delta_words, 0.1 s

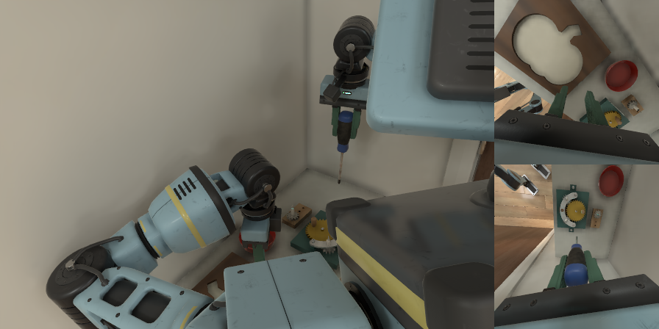R 180 420 727, -2 100 7, -92 -5 39, 29. L -26 579 537, -1 100 7, 15 -7 99, 33. Base. Camera 695, -5 56 83, 100 9 0

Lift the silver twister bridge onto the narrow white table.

R right 16 up 39 away 21 tipaway 5 cw 10 tipleft 2 close 29 L right 45 away 22 tipnear 1 ccw 9 tipright 1 B500500500
